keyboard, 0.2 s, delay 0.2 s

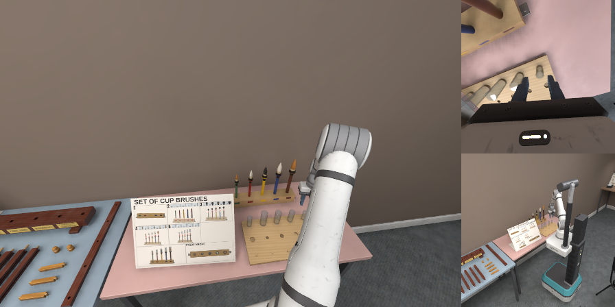R 378 693 583, -1 100 -1, 99 1 -17, 39. Base. Camera 819, 0 56 83, 100 0 0

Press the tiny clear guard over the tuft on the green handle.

> d1 f5 s1
